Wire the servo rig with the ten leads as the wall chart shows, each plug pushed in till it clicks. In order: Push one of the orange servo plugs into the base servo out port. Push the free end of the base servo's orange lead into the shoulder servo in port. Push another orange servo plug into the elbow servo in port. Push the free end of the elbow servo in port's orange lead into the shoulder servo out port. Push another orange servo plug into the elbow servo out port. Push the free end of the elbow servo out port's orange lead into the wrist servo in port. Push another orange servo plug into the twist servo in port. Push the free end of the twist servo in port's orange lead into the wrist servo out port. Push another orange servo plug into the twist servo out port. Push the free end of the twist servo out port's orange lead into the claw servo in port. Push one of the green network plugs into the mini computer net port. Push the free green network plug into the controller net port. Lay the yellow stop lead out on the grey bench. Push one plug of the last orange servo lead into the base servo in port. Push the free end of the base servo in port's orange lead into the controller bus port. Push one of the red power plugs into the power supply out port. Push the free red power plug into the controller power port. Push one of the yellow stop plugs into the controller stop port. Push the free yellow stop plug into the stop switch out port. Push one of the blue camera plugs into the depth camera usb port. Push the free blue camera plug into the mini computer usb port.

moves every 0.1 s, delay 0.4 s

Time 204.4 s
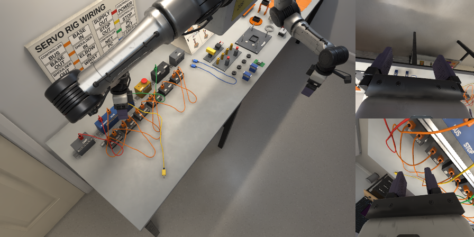C559 R444705376498591459477539589044e439611332 L649706414500600500438500421094e623666491

R521499472493484511500
R521500473494484511500
R521501474494485511500
R522501473494485511500
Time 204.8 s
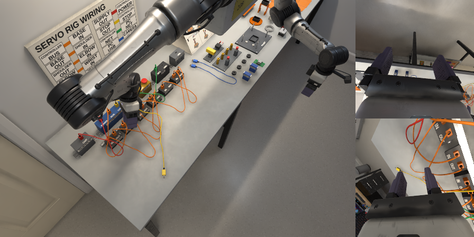C559 R453704364493587451451540578044e442610327 L649706414500600500438500421094e623666491

R522502473494485511500
R522502474494485511500
R522503475494485511500e509506494
R522504475494485511500
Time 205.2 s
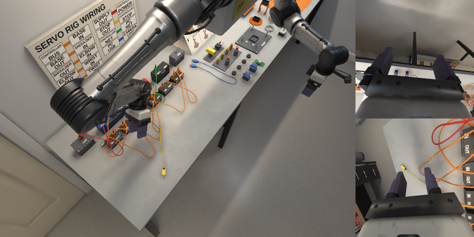C559 R461704353492581442429536561044e445610324 L649706414500600500438500421094e623666491

R522505474494484512500
R521506475494484512500
R521507476494485511500
R520509479494485511500
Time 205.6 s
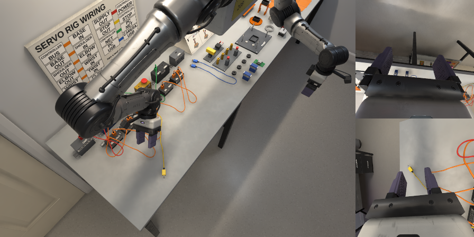C559 R470705342493575434413528541044e448612322 L649706414500600500438500421094e623665491

R518511482494485511500
R512510489495487509500
R506508495496490507500
R502505499498494504500
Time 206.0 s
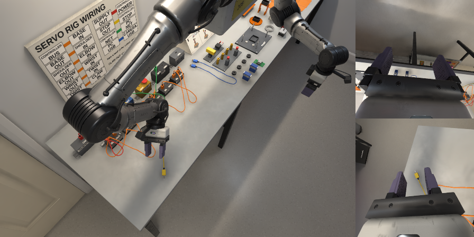C559 R479707331496568426403514518044e451615321 L649706414500600500438500421094e623665491

hold
hold
hold
hold
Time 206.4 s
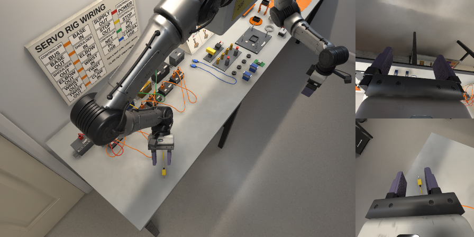C559 R485711326502562421400501499044e453619322 L649706414500600500438500421094e623665491

R500509501493500500481
R500519501486500499500
R500531504483500499500
R500537503484499499500
R500537502490499500500
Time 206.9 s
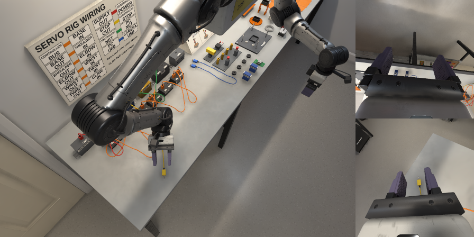C559 R485712326503562421400500497044e453620322 L649706414500600500438500421094e623665491

R500533501
R500528500
R500524500
R500517500
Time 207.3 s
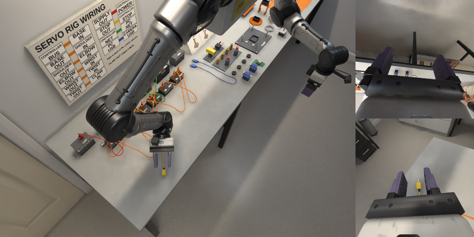C559 R485723327504543410400500496037e456636332 L649706414500600500438500421094e623665491

R500511500
R500506500
hold
hold
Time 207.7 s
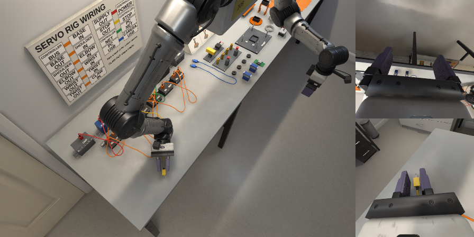C559 R485736327504540408400500496025e460645339 L649706414500600500438500421094e623665491

R500500499500500500475
hold
hold
hold
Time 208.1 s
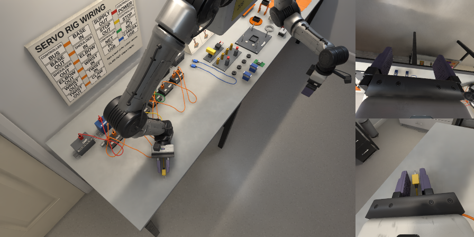C559 R485739327504540409400500496025e461647340 L649706414500600500438500421094e623665491

hold
hold
hold
hold
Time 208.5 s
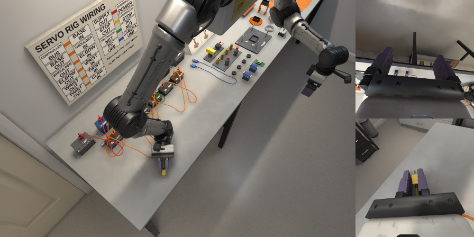C559 R485739327504541409400500496015e461647340 L649706414500600500438500421094e623665491

R500494500501502499500
R499487500502505497500
R498476499503509493500e492482485
R497466500505513490500
R497458499506515489500
R497454499506516489500
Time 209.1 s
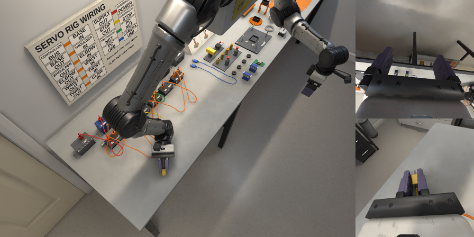C559 R485737327503541409400501498015e461646340 L649706414500600500438500421094e623665491

R497453499505516489500
R497453500505515489500
R497453502505515488500
R496455506505516488500
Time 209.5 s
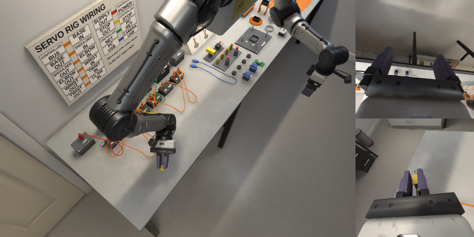C559 R484720327490550414403516520015e454632330 L649706414500600500438500421094e623665491

R491465519506516489500
R487477533506515489500
R484486543506515489500
R484491547506516489500
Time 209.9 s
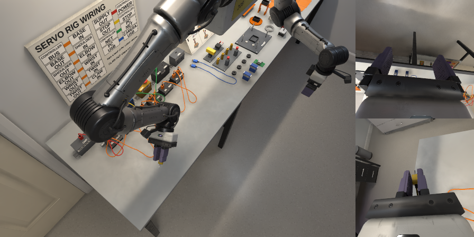C559 R482703327482557420412528539015e451620324 L649706414500600500438500421094e623665491

R484494547506516488500
R484496547505516488500
R483498547506515489500
R484499548506515489500e490508516
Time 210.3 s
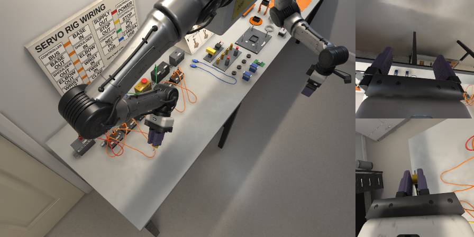C559 R477694341476567430429536560015e448613323 L649706414500600500438500421094e623665491

R484500548506515489500
R484500548506516489500
R484501548507516489500
R485502547506515489500
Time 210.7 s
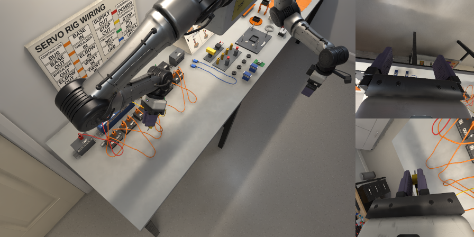C559 R471692361473577442451541577015e443615329 L649706414500600500438500421094e623665491

R485503547506515489500
R485503549506515488500
R485504549506515488500
R486505549507515489500
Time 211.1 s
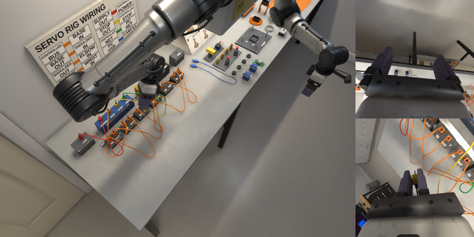C559 R464692381475585455476540589015e439618337 L649706414500600500438500421094e623666491

R486507548507515489500e492505524
R486508547506515489500
R486509547506516489500
R487511547507516489500e497509525
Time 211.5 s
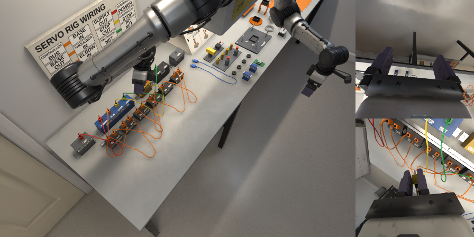C559 R458694402481592467503535594015e434620348 L649706414500600500438500421094e623666491

R488518544507515488500e502516522
R491525537506515488500e504517521
R495533524506515489500
R499536510506515489500
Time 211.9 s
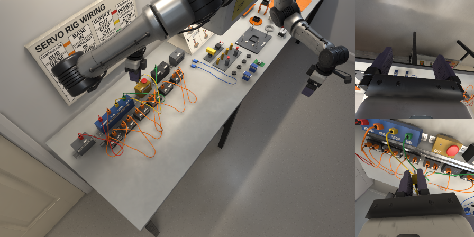C559 R453697422490597478529524593015e430622360 L649706414500600500438500421094e623666491

R502531501506513491500
R501519499505510493500
R501509500
R500503500501502498500
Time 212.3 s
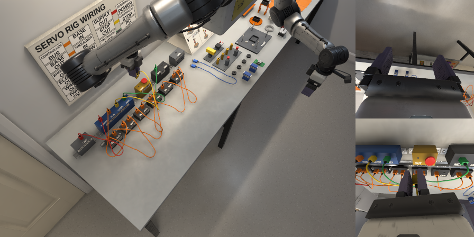C559 R449709435503599487551509585015e431628368 L649706414500600500438500421094e623665491

hold
hold
hold
hold
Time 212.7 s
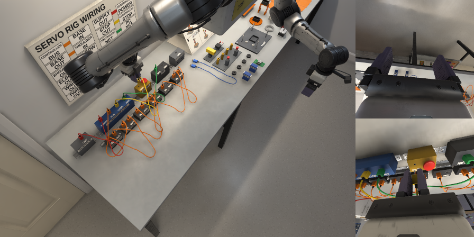C559 R450716435511599491562500579015e432630369 L649706414500600500438500421094e623665491

hold
R499505500495500495500
R498510501491500490500
R497512503489500487500
R497512503490500488500
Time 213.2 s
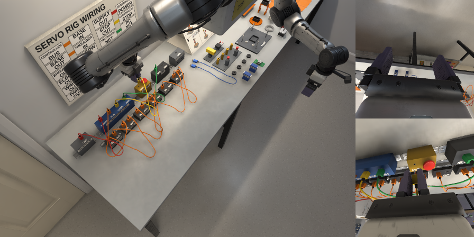C559 R450716435511599492562500578015e432630369 L649706414500600500438500421094e623665491

R498509501494500492500
R499507500
R500506499
R500507500
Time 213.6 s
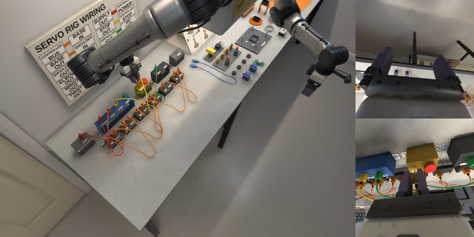C559 R449720436525595480562501578015e433632375 L649706414500600500438500421094e623665491

R500508500
R500510499
R500510499
R500510499
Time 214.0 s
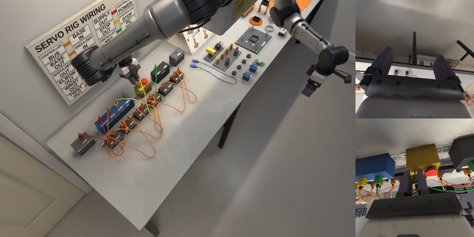C559 R449723436530593477562500578015e434634379 L649706414500600500438500421094e623665491

hold
hold
hold
R500503498500500501515
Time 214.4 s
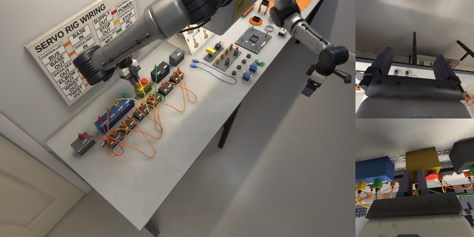C559 R449726436530592476562500578015e435636381 L649706414500600500438500421094e623665491

R500501498500500501507
hold
hold
R501500500
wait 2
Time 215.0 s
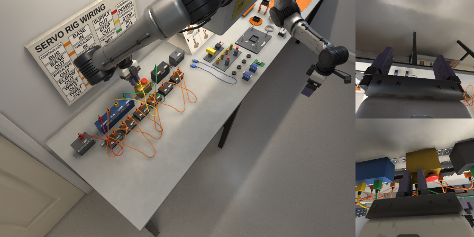C559 R449726436531592476562500578015e435636381 L649706414500600500438500421094e623665491

hold
R499496500502499502500e500500493
R499492500503498505500
R499484499505497510500
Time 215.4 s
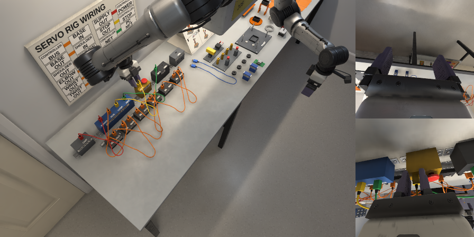C559 R449726436530592476562500578022e435636381 L649706414500600500438500421094e623665491

R499477500507497514500
R500472500508496515500
R503471500508496515500
R508473501508496516500
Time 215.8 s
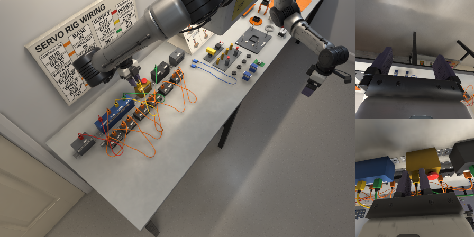C559 R449725436527594478561501579022e434635378 L649706414500600500438500421094e623666491

R515476501508496516522
R522482501508496516500e506506489
R526487501508496516500
R528491501508496516500
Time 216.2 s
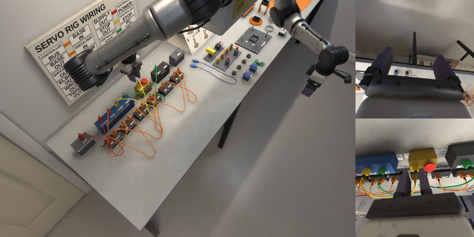C559 R449712436505600492556504583022e431628368 L649706414500600500438500421094e623666491

R528494502509496516500
R529497502509496516500
R529499502508496516500
R529501502508496516500
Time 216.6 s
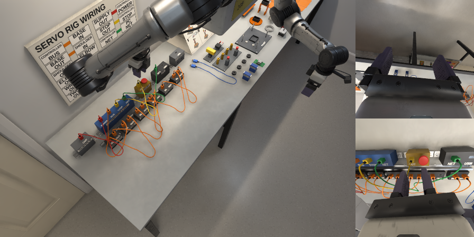C559 R458705436482598503549506587040e434632366 L649706414500600500438500421094e623665491

R528503501508496516500
R528507501508496516500
R527509501508496516500e529530512
R523512501509496516500
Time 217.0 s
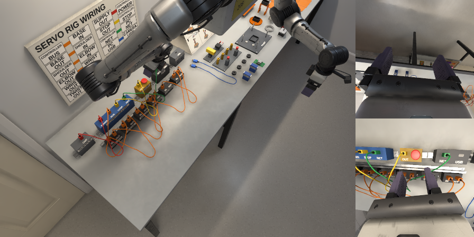C559 R469704437462592512543506590044e439639368 L649706414500600500438500421094e623666491

R518514499508497516500
R510512499507497514500
R505508500506498511500
R501504500
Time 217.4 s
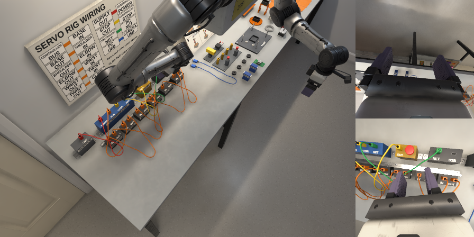C559 R480706437441579520537504593044e449651373 L649706414500600500438500421094e623666491

hold
R500500500500499500500
hold
R501500500500500500500
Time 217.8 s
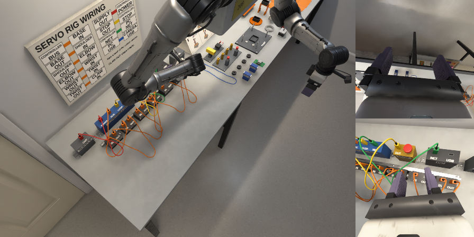C559 R485711437426563525532500595044e458659377 L649706414500600500438500421094e623666491

hold
B500507500
B500519500
B500534500
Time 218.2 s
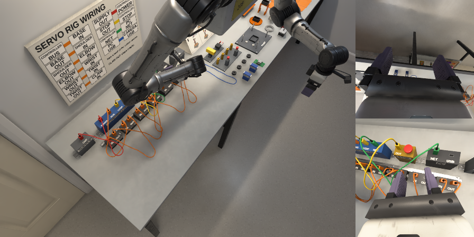C559 R486711437425561525531500595044e459659377 L649706414500600500438500421094e623666491

B500546500
B500556500
B500562500
B500564500
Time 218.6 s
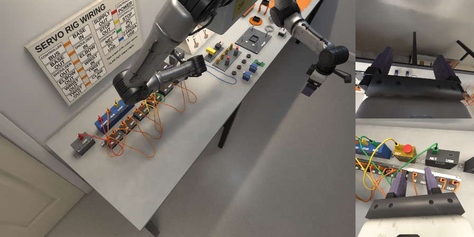C559 R487711438425561525532501595044e461659379 L650706415500600500438500421094e625666493

B500563500
B500558500
B500551500
B500540500
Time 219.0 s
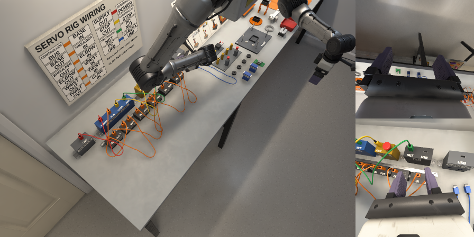C559 R501711456425561525532500595044e474659397 L665706433500600500438500421094e638666510

B500527500
B500512500
hold
hold
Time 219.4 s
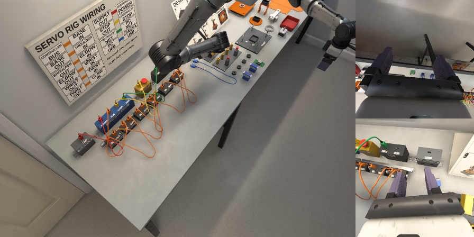C559 R517711476425562525532500595044e489659416 L680706453500600500438500421094e654666530

R500507499502502504481 B500501500
R502516501504504508500
R503525501504506510500
R501532499504506511500
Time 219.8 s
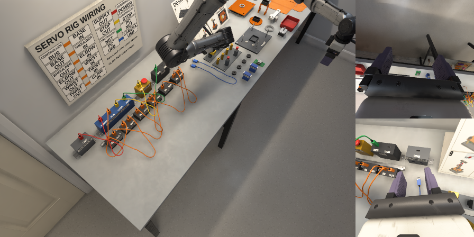C559 R521711482425562525532500595044e494659422 L685706459500600500438500421094e658666536

R499538497504505511500
R501541499504505509500
R502537500502503506500
R501529499
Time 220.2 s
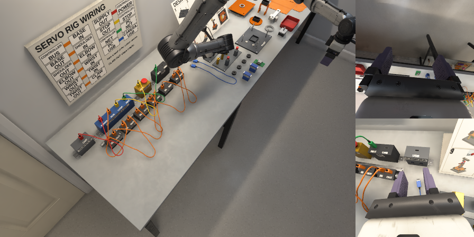C559 R522717482421553531536499593033e497661423 L685706459500600500438500421094e658666536

R500520499
R499513499
hold
hold
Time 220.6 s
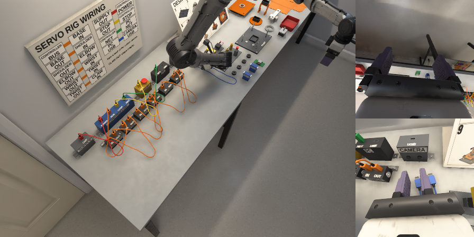C559 R521733481417540539542500591025e505666427 L685706459500600500438500421094e658666536

R500500500
R500500501500501500475
hold
R500500500500500500500
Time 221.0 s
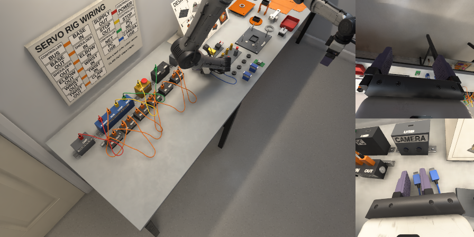C559 R521739481417540538542500591025e508667428 L685706459500600500438500421094e658666536

hold
hold
hold
hold
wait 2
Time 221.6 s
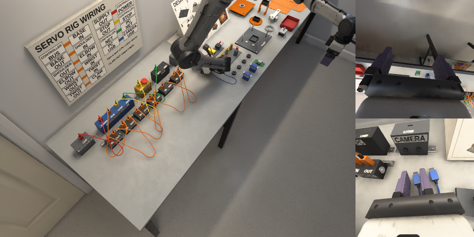C559 R521739481417540539543500591025e508667428 L685706459500600500438500421094e658666536

hold
hold
hold
R500495500499500498500
R499489501497501495500
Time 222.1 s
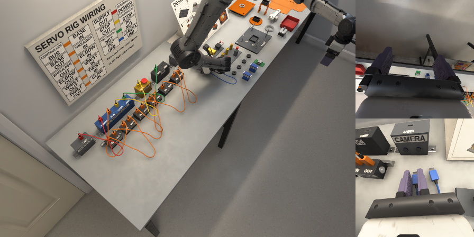C559 R521739481417540539543500591015e508667428 L685706459500600500438500421094e658666536

R498479501494502490500
R497471501491502486500
R497463502490503483500
R497460502490503483500
R497459502490503483500
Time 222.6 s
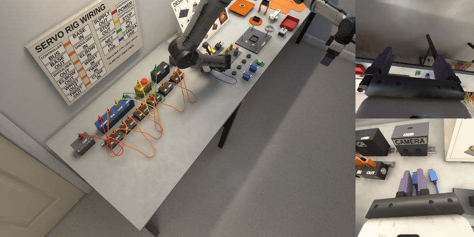C559 R521736481420546538543501590015e506666427 L685706459500600500438500421094e658666536

R498459502490503483500
R496459503490503483500
R492462505489503483500
R482469509489503483500
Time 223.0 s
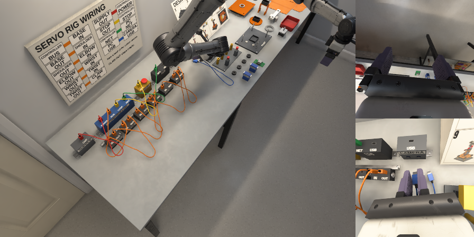C559 R520720482435568533548503588015e492658422 L684706459500600500438500421094e658666536

R472477514490503483500
R464489517490503483500e475469499
R461500518489503483500e480474501
R463513517489502483500
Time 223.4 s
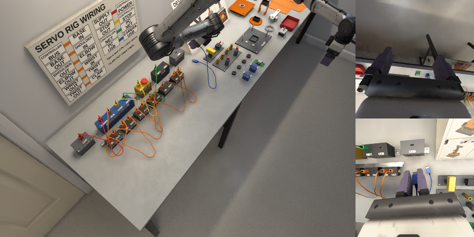C559 R518704483456587523552504585015e480647420 L685706459500600500438500421094e658666536

R468523515490502483500
R480531510490503483500
R491534505490503483500
R498528502492502485500
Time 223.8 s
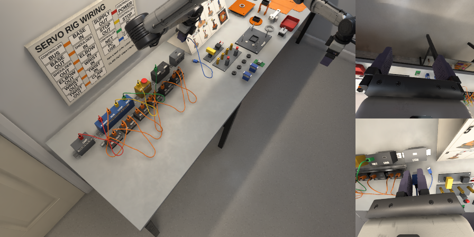C559 R504701490479597510557504582015e470635420 L684706458500600500438500421094e658666536

R499518500494501489500
R500508499496501494500
R500503500
hold
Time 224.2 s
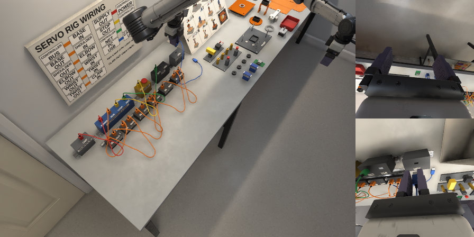C559 R496715494505600495561501579015e468633428 L685706459500600500438500421094e658666536

hold
hold
hold
hold
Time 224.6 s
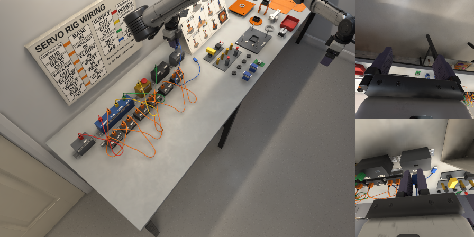C559 R496717494511599491562500579015e468634429 L685706459500600500438500421094e658666536

R500505501496500494500
R499510502492500489500
R498513503490500487500e507509517
R498512502490500488500
R499510500494500492500
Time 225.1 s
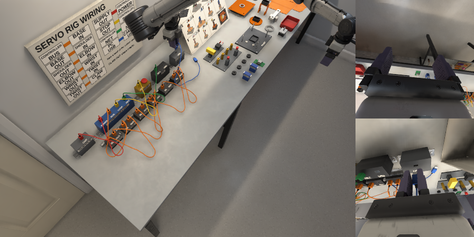C559 R496717494511599491562500579015e468634429 L685706459500600500438500421094e658666536

R499507501498500497500
R500506500
R501506500
R500506500
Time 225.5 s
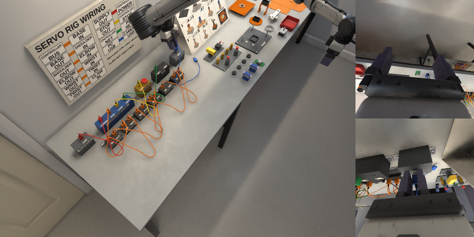C559 R495722495528593477562500579015e471637436 L685706459500600500438500421094e658665536

R500507499
R499507499
R499508499
R499507499
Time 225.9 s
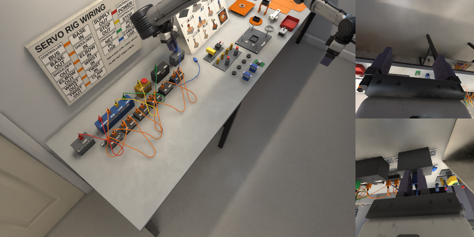C559 R495724496530593477562500579015e472638437 L685706459500600500438500421094e658665536

hold
hold
R500502498501500501515
R500500498501500501507
